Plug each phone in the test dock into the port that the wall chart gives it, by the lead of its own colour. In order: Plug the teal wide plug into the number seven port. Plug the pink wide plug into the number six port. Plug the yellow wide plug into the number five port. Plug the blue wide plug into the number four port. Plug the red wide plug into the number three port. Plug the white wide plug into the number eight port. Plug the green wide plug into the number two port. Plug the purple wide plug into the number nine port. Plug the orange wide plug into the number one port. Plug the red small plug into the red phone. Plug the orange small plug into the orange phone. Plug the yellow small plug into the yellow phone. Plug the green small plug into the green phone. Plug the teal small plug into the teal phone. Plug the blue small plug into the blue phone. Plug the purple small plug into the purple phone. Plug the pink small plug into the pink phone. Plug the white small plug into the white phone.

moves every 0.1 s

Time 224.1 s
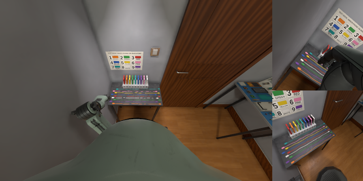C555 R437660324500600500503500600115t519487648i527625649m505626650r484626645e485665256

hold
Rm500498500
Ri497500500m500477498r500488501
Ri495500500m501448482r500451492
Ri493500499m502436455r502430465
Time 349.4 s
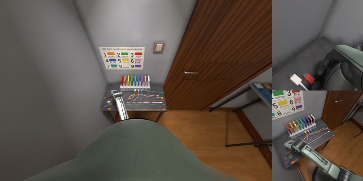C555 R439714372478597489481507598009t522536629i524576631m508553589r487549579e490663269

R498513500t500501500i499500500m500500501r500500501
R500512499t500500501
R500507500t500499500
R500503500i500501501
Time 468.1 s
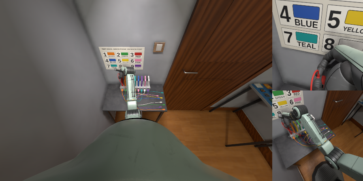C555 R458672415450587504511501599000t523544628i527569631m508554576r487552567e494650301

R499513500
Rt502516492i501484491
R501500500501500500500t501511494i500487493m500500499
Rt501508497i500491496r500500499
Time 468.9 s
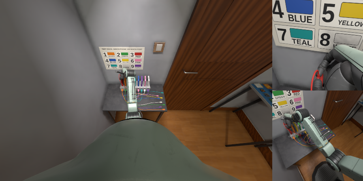C555 R460674416448585510517499598000t522543629i525569631m508554575r487552567e495652298

R507503501502503502500
R503505501501502501500
R501507500
hold
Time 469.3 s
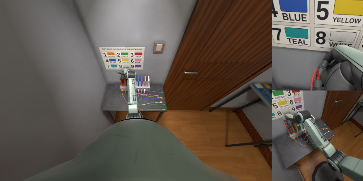C555 R462676417448584513520497598000t522543629i525569631m508554575r487552567e495653296

Rt501510495i501489494m500500501
Rt501512494i501487493
Rt502514493i502485492
Rt502517491i503483490
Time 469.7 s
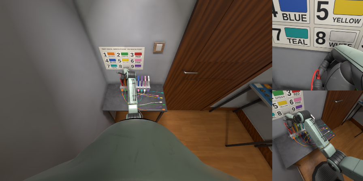C555 R462676417448584513520497598000t522543628i525569631m508554576r487552567e495653296

R499500499t503519490i504482489
R499496499i502482489
R500498500t502516492i501483490
R500502500t502512494i502487492m500500499r500500499
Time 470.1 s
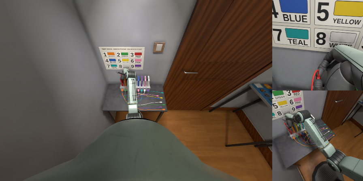C555 R462675416448584513520498598000t521543628i526569632m508554576r487552567e495653296

R500505499t502509496i501490495
R499506499
R499508500t502511495i502488494
R499509500t502513494i502487492r500500501
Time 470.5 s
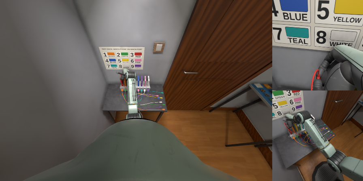C555 R461676417448584513520497598000t522543628i524569631m508554575r487552566e495653296

Rt502515493i503485491m500500501
Rt502516492i503484490
Rt503518491i504482489
R499507500t502519491i502481489
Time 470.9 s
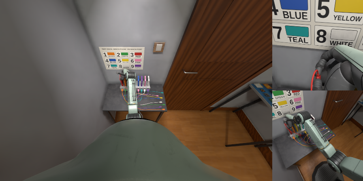C555 R461677417448584513520497598000t522543628i527569631m508554576r487552567e495653296

hold
hold
R500509500
R501511500
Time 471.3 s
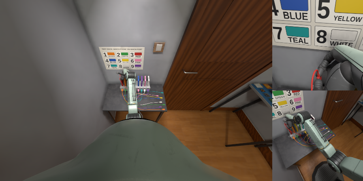C555 R461676417448584514520497598000t521543628i525569631m508554576r487552567e495653296

R501513500
R500514500
hold
R500511500
hold
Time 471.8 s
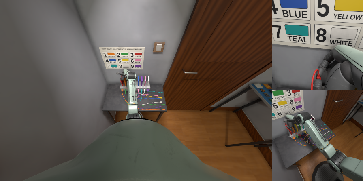C555 R461678417447584514520497598000t521543628i525569631m508554576r487552567e495653296

hold
R500508500t503517492i503483490m500499501r500499501
R500505500t502509496i501491495m500499506r500498505
R499503500t501499499i500501498m500500507r500499506
R500500500t501496500i500504499m500498510r500497509
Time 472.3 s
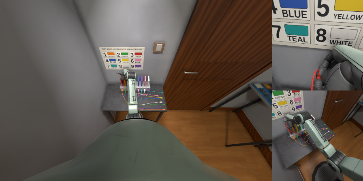C555 R462677416448584513520497598000t522543628i524569631m508553581r487550572e495653295

R500499500t501496501i500505500m499499509r500498508
R501498500t500496501i499504500m500498505
R505494500t500498501i499502500m500501503
R510489500t500499500i499500500
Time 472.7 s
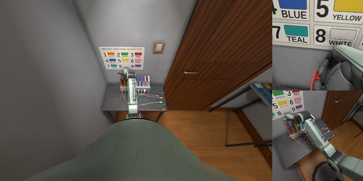C555 R463676416448584513520498598006t522538629i524575630m508552589r487548579e496653296

R513486500t500501500i500499500
R512486500
R508492500
hold
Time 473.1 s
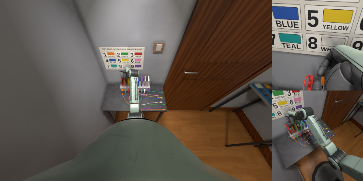C555 R467671416448584513520497598005t522539629i524574630m508553590r487548579e497652297

R500500500
hold
hold
R508492494
R518483487
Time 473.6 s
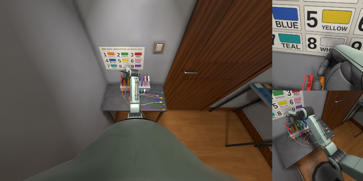C555 R469670415448584513520497598005t522539629i524574630m508553590r487548580e498653296

R524481477
R526482468t500499500
R529488464500499498500
R532495463499498496500
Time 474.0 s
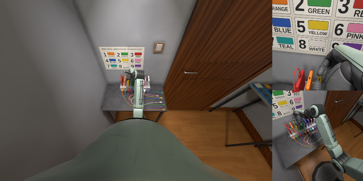C555 R480662403449585514520496598005t522539629i524574630m508553590r487548580e502657288

R536504467499498493500
R539511471499498491500
R540515473498497489500
R540517474498497489500
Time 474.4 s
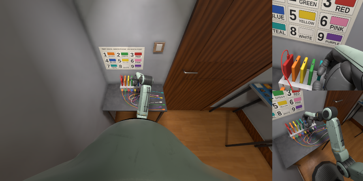C555 R497666389460591511517495598006t522538629i524574630m508553590r487548580e505661279

R540517475499497489500
R539517475499498488500
R539517474499498488500
R540517474499498488500
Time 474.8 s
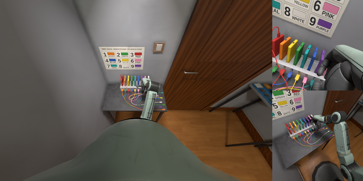C555 R515674377475596510512493599006t522538629i524574630m508553590r487548580e507663270

R540517475499498488500
R539517475499498489500
R539516475499498489500
R539516475499498488500
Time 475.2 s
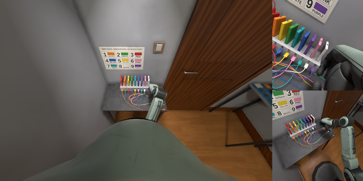C555 R533681366492599508508492599006t522538629i524574630m508553590r487548580e507665261

R539517475499498488500
R539517475499498488500
R539517475499498489500
R539517475499498489500
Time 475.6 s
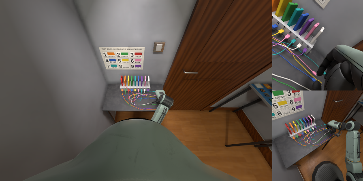C555 R551688354508599507503492600006t522538629i524574630m508553590r487548580e505666254

R539518475500498488500
R536520476500498489500
R527524482499499491500
R518527488499499494500
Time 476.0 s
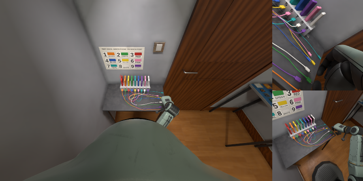C555 R567698344523597507499493600006t522538629i524574630m508553590r487548580e503667249

R509529494
R503528499500500498500
R500517500
R499505500
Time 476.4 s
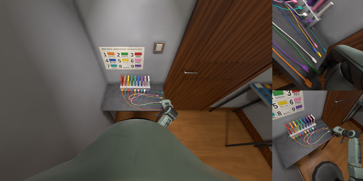C555 R570708342526596507498493600006t522538629i524574630m508553590r487548580e501667247

hold
hold
R500503500500500505500
R501506500499500511500
